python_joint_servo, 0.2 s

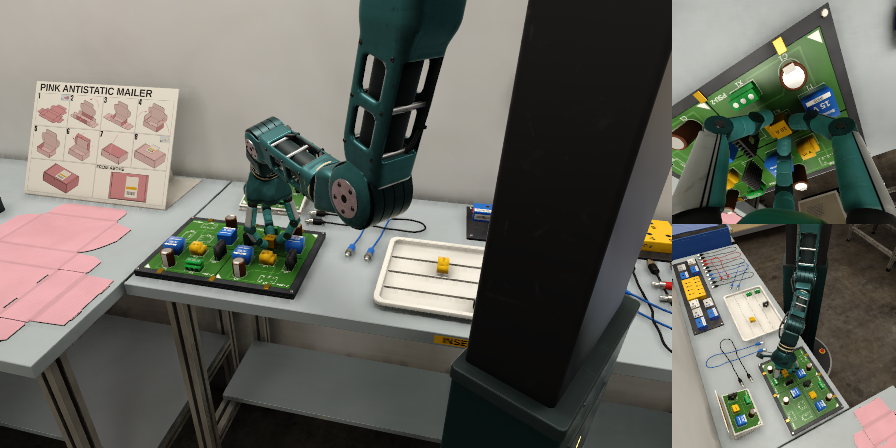R joints 9 5 92 -15 -61 -157, 458 -86 38, -2 0 -100, -87 49 2, 25, tips 0 -23 151, 14 8 148, -20 11 152. Torso joints 836. Base. Camera -211 431 534, 60 -64 -49, -73 -68 -1
arm.servo_j([0.158, 0.081, 1.613, -0.264, -1.065, -2.738])
arm.gripper.move(0.025)
arm.move_thumb(0.000, -0.023, 0.151)
arm.move_index(0.014, 0.008, 0.148)
arm.move_middle(-0.020, 0.011, 0.152)
torso.move(0.836)
base.move(0.000, 0.000, 0.000)

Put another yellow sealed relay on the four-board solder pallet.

arm.servo_j([0.160, 0.079, 1.614, -0.262, -1.064, -2.739])
arm.gripper.move(0.031)
arm.move_thumb(0.000, -0.024, 0.151)
arm.move_index(0.021, 0.012, 0.151)
